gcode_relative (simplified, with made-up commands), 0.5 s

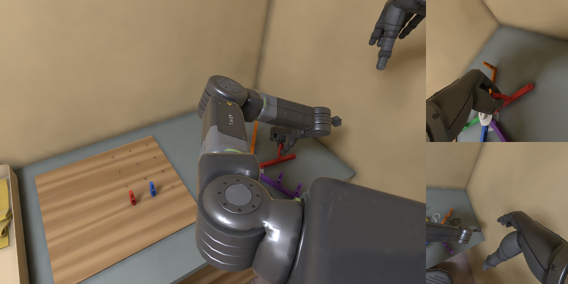R 435 45 506, -1 0 -100, 100 0 -1, 96, tips 15 -12 123, 21 106 124, 4 106 125, -13 107 122, -28 104 102. L 544 172 76, -9 8 -99, -75 -66 1, 2, tips 15 -33 124, 16 -55 126, 7 -45 63, -10 -43 56, -22 -42 51. Base. Camera -176 200 741, 69 21 -69, 33 -94 4

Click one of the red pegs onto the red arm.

T2 G91 G1 X-0.4 Y-0.5 Z-1.2 A0.0 B0.0 C0.0 S0.0
T2 M100 (thumb) 0.0 3.0 1.0
T2 M100 (index) -1.0 -3.0 1.0
T2 M100 (middle) 0.0 0.0 3.2
T2 M100 (ring) 0.6 1.3 2.4
T2 M100 (little) 1.2 1.3 3.0
